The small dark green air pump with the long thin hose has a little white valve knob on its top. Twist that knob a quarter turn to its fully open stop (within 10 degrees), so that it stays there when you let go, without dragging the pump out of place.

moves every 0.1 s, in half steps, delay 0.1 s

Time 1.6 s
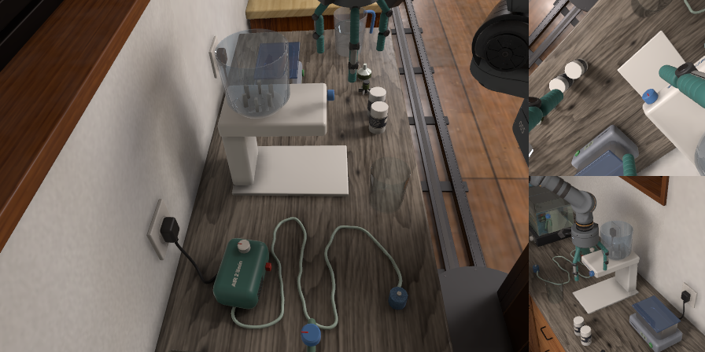C546 R533624444500600499489499401128e573522413

hold
R499500487
R498500468
R495502446
R490502428500500500489
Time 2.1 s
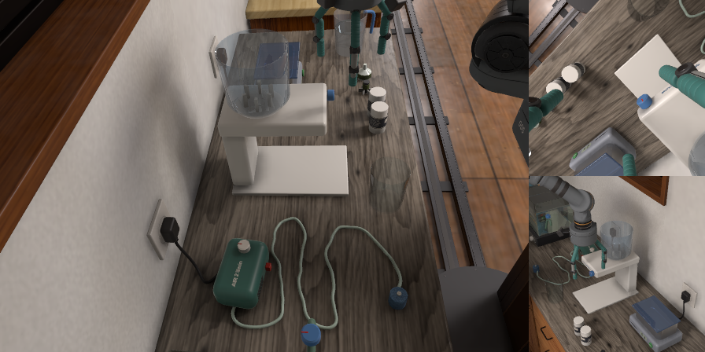C546 R532624439500600499489499401128e574522411

R482502414
R475504407500500500478
R469506404
R463506405500500500478
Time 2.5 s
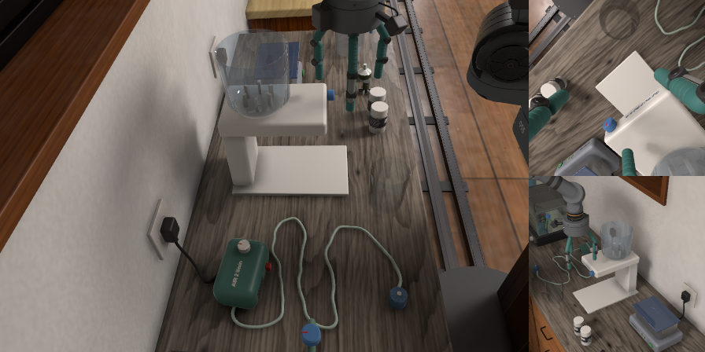C546 R528625420500600500489500401113e574520401

R455508411
R447512414498498501484
R442514416
R438516422498500501481
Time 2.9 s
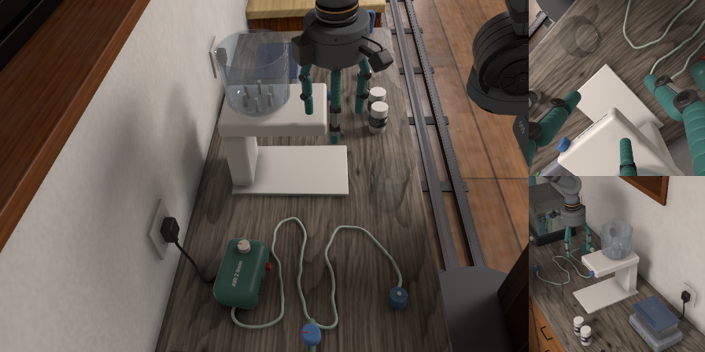C546 R518627401501600500489500401088e567521392

R435518425
R430522429499500503485
R426526435
R424530441499500503482
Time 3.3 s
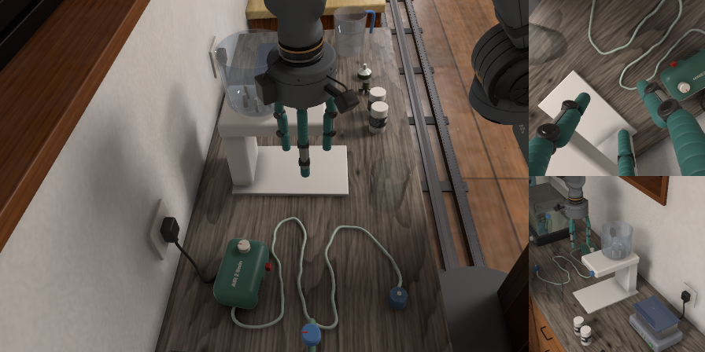C546 R503631384501600500489500401066e554525384

R422536448
R421542450
R425548455
R427554459
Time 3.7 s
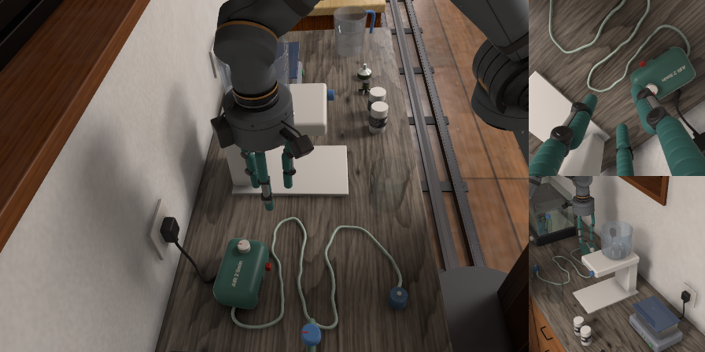C546 R486640372501600500488500401051e537534377

R434556465
R446556473
R459548480
R471538488
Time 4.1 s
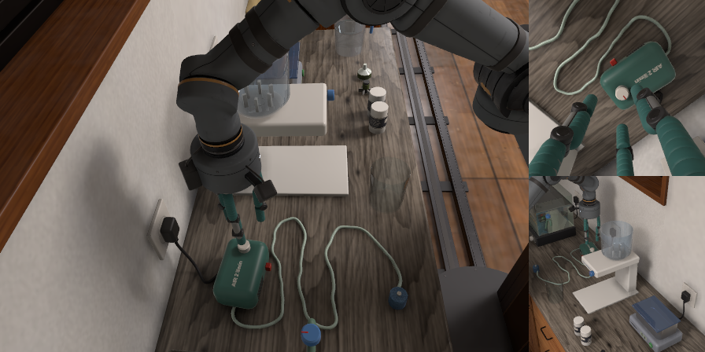C546 R473652364502600500488500401051e524548371

R483522496
R494508500
hold
hold
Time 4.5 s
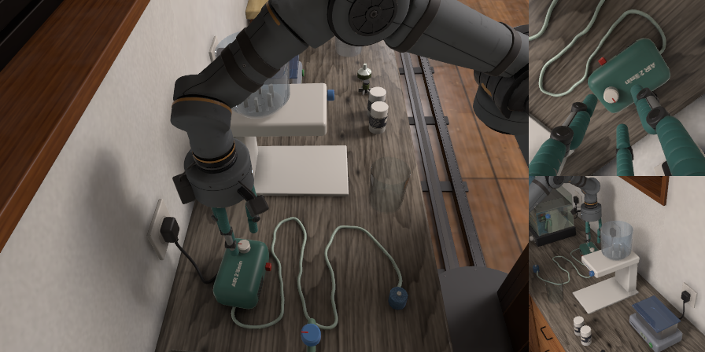C546 R471656363500600500489500401051e521553370

R501502502
R504518505
R508534508503500501497
R508542508
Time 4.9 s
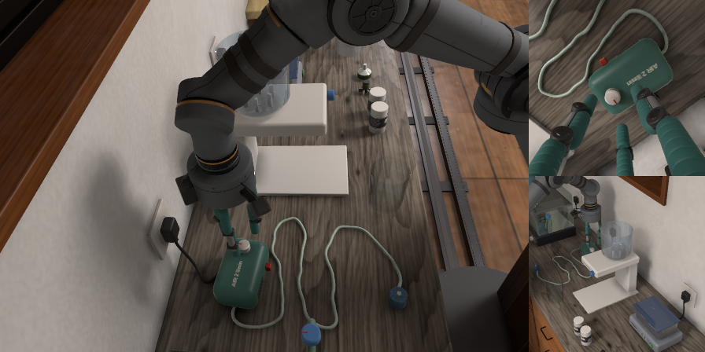C546 R471659364500600500489500401051e521553370

R506540504500500500488
R503528501
R501516502500500500474
R500506500
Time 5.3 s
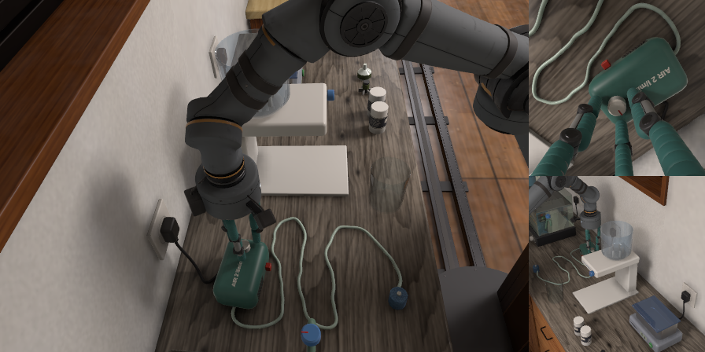C546 R472666365500600500488500401038e519557370

R500504500
hold
hold
R500502500500524500500
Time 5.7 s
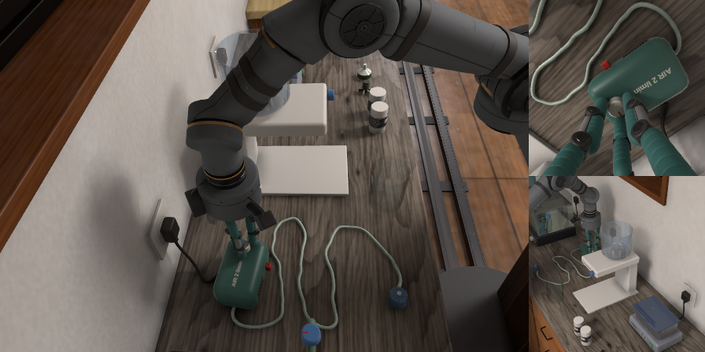C546 R472667365500600500489500401023e518557370

R500502500500552500493
R500502500498578501504
R500502500499596503500
R500502500499604503500
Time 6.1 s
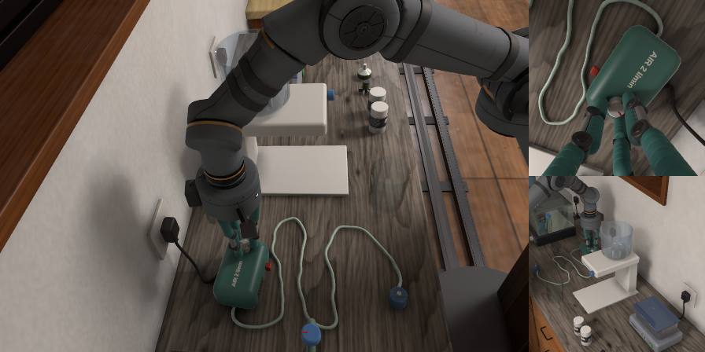C546 R472667365500600500446500416023e518557369

R500502500498604501500
R500502500498598501500
R501502502500588500500
R501502502500568500500
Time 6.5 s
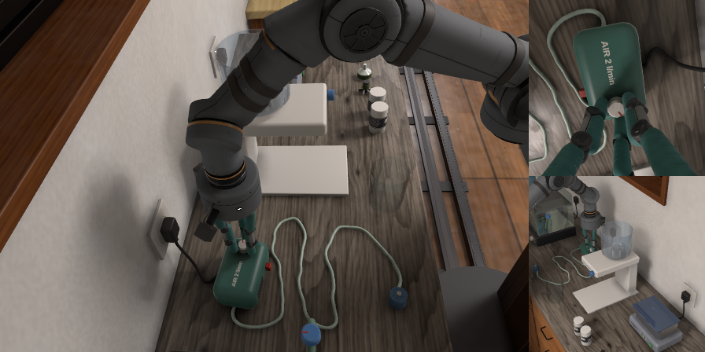C546 R472667365500600500403500476023e519557368

R501502502500548500500
R501502502500532500500
R501502502500518500500
R501502502500508500500
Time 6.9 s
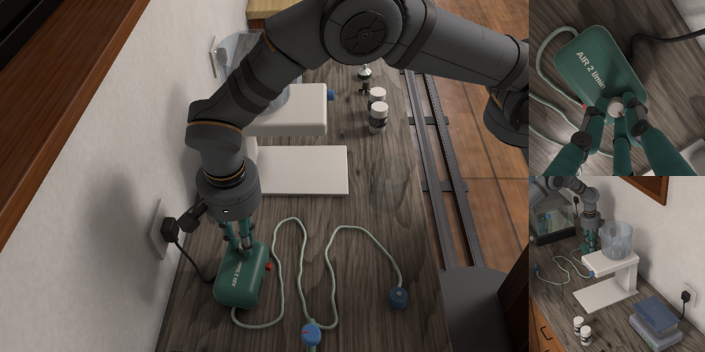C546 R472667365500600500401500511023e519558367

hold
hold
R500502500500500500519
hold
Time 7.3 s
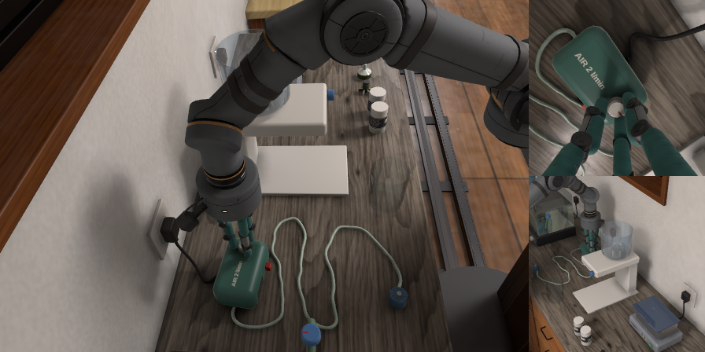C546 R472667365500600500401500512023e519558367

hold
hold
hold
hold
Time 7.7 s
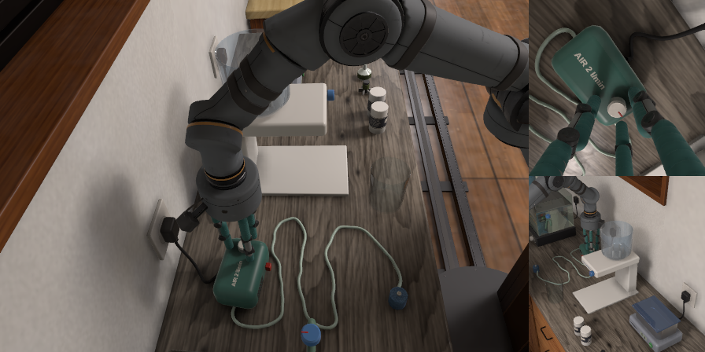C546 R472667365500600500401500512042e519558367

R500498500500500500511
R501484502
R503468501500500500523
R507448501
R515432500500500500523
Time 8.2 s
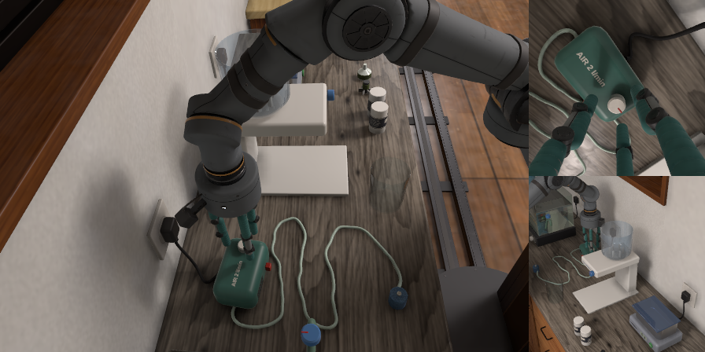C546 R473662365500600500401500512058e522553367

R529422503
R540420503500500500517
R546428503
R546442503501500497520
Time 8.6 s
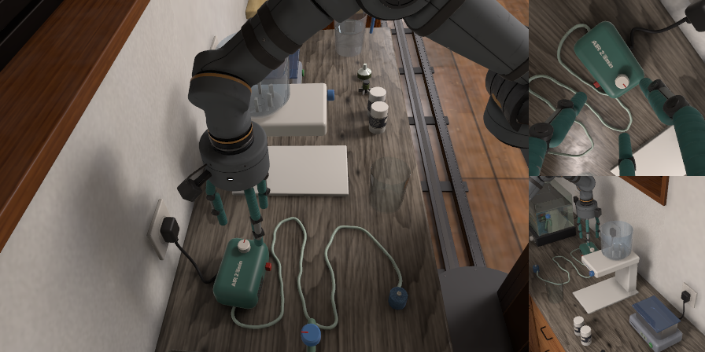C546 R478647365499600500401499512080e529543367

R540460503
R529474501
R515488500
hold
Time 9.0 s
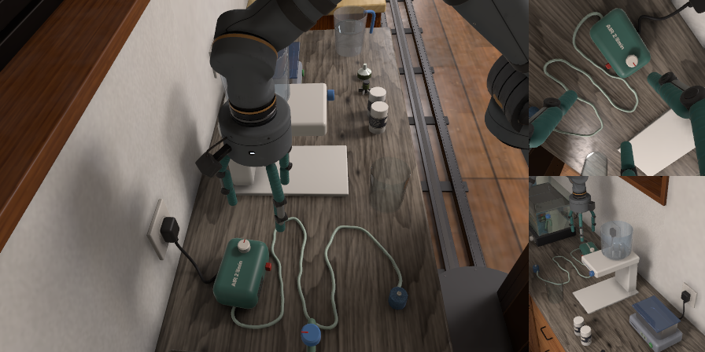C546 R487637366499600500401499512100e538535367

hold
hold
hold
hold
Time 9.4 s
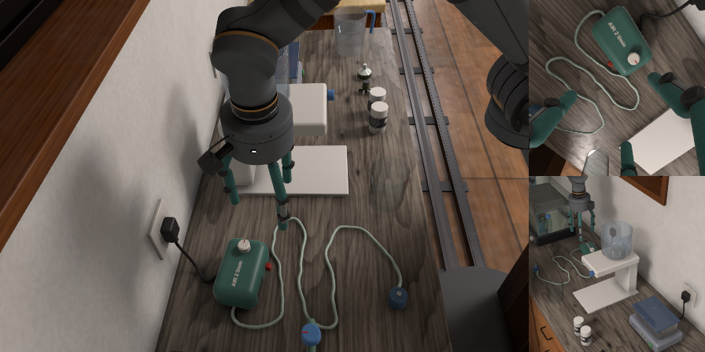C546 R487637366500600501401500512100e539535367

hold
hold
hold
hold
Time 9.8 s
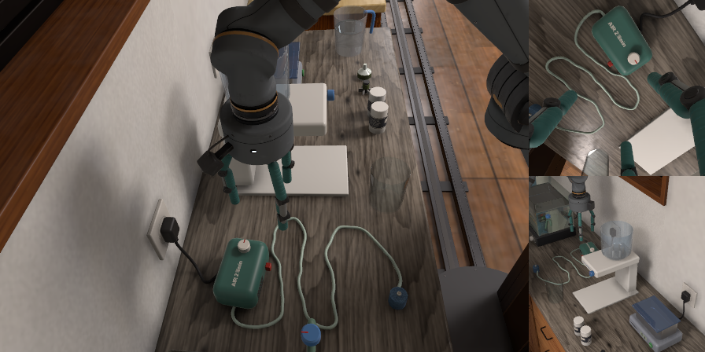C546 R487637366500600501401500512100e539535367

hold
hold
hold
hold
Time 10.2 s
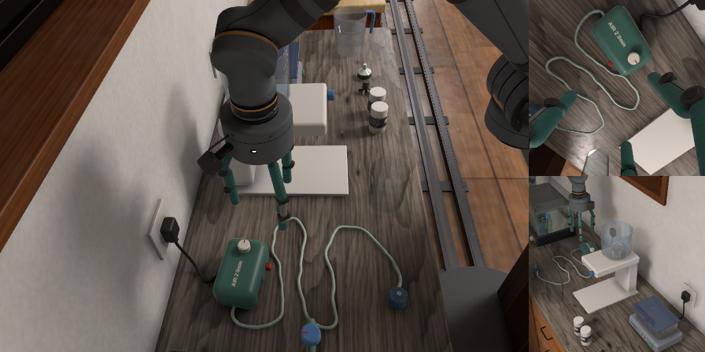C546 R487637366500600501401500512100e539535367

done
